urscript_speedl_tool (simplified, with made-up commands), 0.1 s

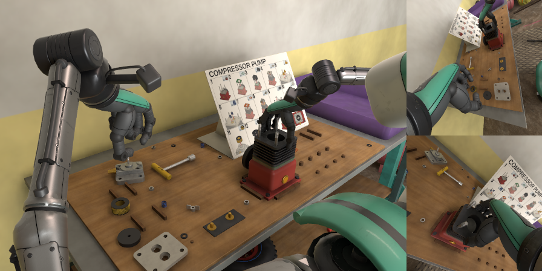R 201 422 806, -1 100 -1, -64 0 76, 76, tips 15 3 125, 20 93 125, 4 94 125, -13 94 122, -27 90 108. L -116 294 508, 0 100 0, -35 0 -94, 18, tips 17 -24 106, 17 -70 107, 7 -43 74, -10 -41 66, -22 -39 60. Base. Camera 578, 0 46 89, 100 -1 0

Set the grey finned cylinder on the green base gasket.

right: speedl(in_tool([0.006, 0.006, 0.047, 0.00, 0.00, 0.00]), a=5)
right: rq_move(93)
right: set_thumb([-0.002, -0.200, 0.060])
right: set_index([0.005, 0.109, 0.019])
right: set_middle([-0.007, 0.069, 0.010])
right: set_ring([-0.008, 0.031, 0.000])
right: set_little([0.000, 0.000, 0.000])
left: speedl(in_tool([0.000, 0.000, 0.000, 0.00, 0.00, 0.00]), a=5)
left: rq_move(205)
left: set_thumb([0.000, 0.000, 0.000])
left: set_index([0.000, 0.000, 0.000])
left: set_middle([0.000, 0.000, 0.000])
left: set_ring([0.000, 0.000, 0.000])
left: set_little([0.000, 0.000, 0.000])
set_base([0.000, 0.000, 0.00])
